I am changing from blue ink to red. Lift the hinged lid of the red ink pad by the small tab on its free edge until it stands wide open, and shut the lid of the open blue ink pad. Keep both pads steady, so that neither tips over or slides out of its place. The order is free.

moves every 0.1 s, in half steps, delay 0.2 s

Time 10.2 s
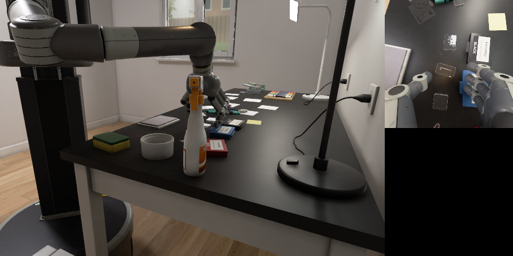C516 R513549460510589545594506466078t500448676i530549678m500549678r470550678e413492395

hold
R500490490499526516500t500496500i500504500m500504500r500503501
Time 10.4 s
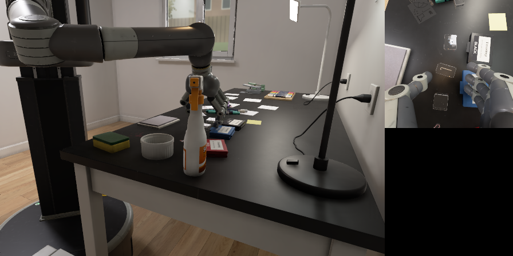C516 R513549460511589544594505466078t500448676i530549678m500549678r470550677e413492395

R502476478496554530500t500492500i500508500m500508500r500509501e512478500
R505466466493568533500e514476501
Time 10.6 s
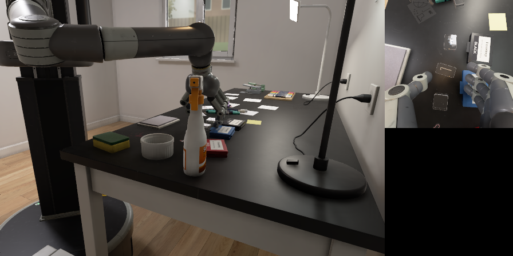C516 R512548460510590543591509459079t500448676i530550678m500550678r470551678e413490395

R506464460491576535500r500505500e515466499
R507468455489580533500e513466498
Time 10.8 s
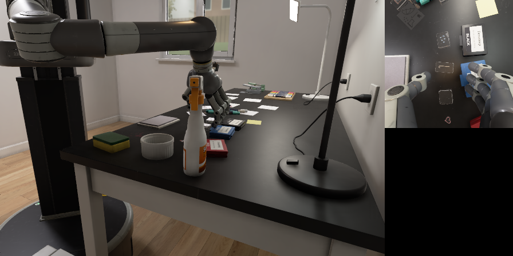C516 R513545456509592538575519436089t500443676i530555678m500555678r470557679e414488395

R506474450490582531500e510472500
R505482446488584528500r500499500e512478502
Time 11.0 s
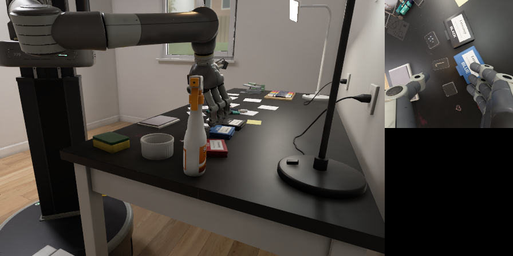C516 R514541451508594532549524416092t500441676i530557678m500557678r470558679e416484395

R507486446487584526500e510478502
R509490447487584522500e508482502
